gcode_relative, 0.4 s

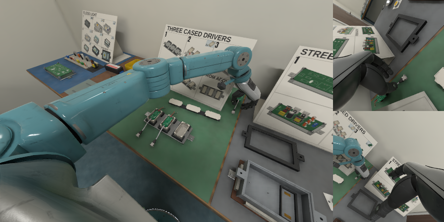R 535 -112 333, 0 0 -100, 100 0 0, 96, tips 15 -12 123, 21 106 124, 4 106 125. L 688 -16 46, 25 9 -96, -8 99 7, 22, tips 15 -29 124, 21 -66 125, 4 -66 125. Base. Camera 201 44 410, 56 37 -74, 56 -83 0

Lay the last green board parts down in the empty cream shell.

T2 G91 G1 X8.1 Y2.8 Z-27.4 A1.2 B-0.1 C0.6 S22.9
T2 M100 (thumb) 0.1 2.7 1.1
T2 M100 (index) 0.0 -1.5 0.0
